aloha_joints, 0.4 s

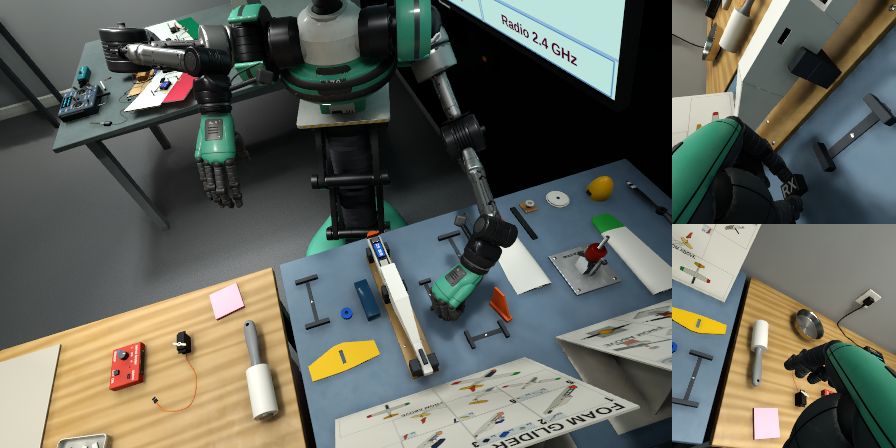R joints 130 56 -103 117 -97 78 -118, 471 -164 333, 0 0 -100, 100 0 0, 96, tips 15 -12 123, 21 106 124, 4 106 125, -13 107 122, -28 104 102. L joints 42 22 -11 67 52 -72 -75, 633 257 35, 32 14 -94, -38 93 1, 4, tips 15 -33 124, 15 -61 125, 7 -43 73, -10 -41 64, -21 -39 58. Torso joints 313. Base. Camera 984 132 861, -59 -14 -79, -5 99 -14
[0.725, 0.379, -0.184, 1.168, 0.903, -1.262, -1.317, 0.04, 0.015, -0.033, 0.124, 0.015, -0.061, 0.125, 0.007, -0.043, 0.073, -0.010, -0.041, 0.064, -0.021, -0.039, 0.058, 2.261, 0.980, -1.799, 2.044, -1.688, 1.361, -2.064, 1.00, 0.015, -0.012, 0.123, 0.021, 0.106, 0.124, 0.004, 0.106, 0.125, -0.013, 0.107, 0.122, -0.028, 0.104, 0.102, 0.313, 0.000, 0.000, 0.000]

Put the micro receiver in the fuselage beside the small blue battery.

[0.937, 0.378, -0.194, 1.127, 0.865, -1.421, -1.269, 0.01, 0.016, -0.043, 0.122, 0.016, -0.054, 0.123, 0.007, -0.043, 0.069, -0.010, -0.040, 0.060, -0.020, -0.040, 0.055, 2.260, 0.979, -1.800, 2.044, -1.689, 1.359, -2.063, 1.00, 0.015, -0.012, 0.123, 0.021, 0.106, 0.124, 0.004, 0.106, 0.125, -0.013, 0.107, 0.122, -0.028, 0.104, 0.102, 0.313, 0.000, 0.000, 0.000]
